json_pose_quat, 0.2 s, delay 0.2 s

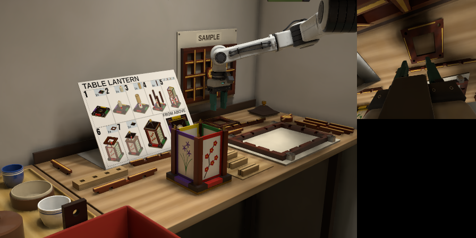R 853 -210 89, -1 0 -100, -30 -95 0, 47. Base. Camera 10 1236 511, 57 -78 -28, -81 -59 0
{"arm": {"position": [0.853, -0.210, 0.089], "rotation": [0.000, 0.988, -0.151, -0.005], "gripper": 0.047}, "base": [0.000, 0.000, 0.000]}

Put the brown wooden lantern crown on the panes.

{"arm": {"position": [0.875, -0.200, 0.062], "rotation": [0.000, 0.992, -0.126, 0.002]}}
